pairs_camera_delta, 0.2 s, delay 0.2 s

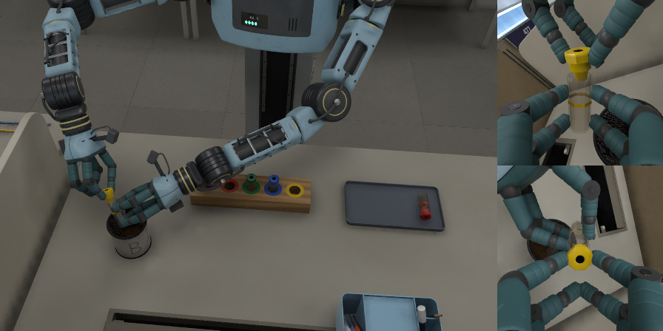R -319 54 1090, 24 93 29, -31 35 -88, 18, tips 18 -17 130, 19 17 131, -19 5 125, -19 -4 126. L -271 101 1100, -89 45 -10, -19 -16 97, 17, tips 19 16 130, 19 -17 131, -19 -17 131, -19 16 130. Base. Camera 1052, 0 -66 -75

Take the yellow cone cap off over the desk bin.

R: position x=+3 y=+6 z=-3 rotation rx=-2.8 ry=-11.0 rz=-3.2 grip=-15 thumb thumb_x=+1 thumb_y=+31 thumb_z=-18 index index_x=+1 index_y=-47 index_z=-41 middle middle_x=+0 middle_y=-32 middle_z=-27 ring ring_x=+0 ring_y=+32 ring_z=-27 | L: position x=+0 y=+0 z=+0 rotation rx=-0.2 ry=+0.1 rz=+0.0 grip=-15 thumb thumb_x=+0 thumb_y=-32 thumb_z=-21 index index_x=+0 index_y=+47 index_z=-40 middle middle_x=+0 middle_y=+46 middle_z=-39 ring ring_x=+0 ring_y=-47 ring_z=-38 | base forward=+0 left=+0 turn_left=+0.0
